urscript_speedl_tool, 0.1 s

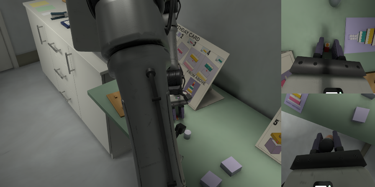R 91 688 526, 24 82 53, 91 0 -42, 28. L 168 805 863, 13 86 -50, -97 0 -25, 26. Base. Camera 825, 0 62 79, 100 0 0

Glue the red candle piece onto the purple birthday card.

speedl(in_tool([0.000, 0.000, 0.000, 0.00, 0.00, 0.00]), a=5) # right
rq_move(255) # right
speedl(in_tool([0.000, 0.000, 0.000, 0.00, 0.00, 0.00]), a=5) # left
rq_move(228) # left
set_base([0.000, 0.000, 0.00])
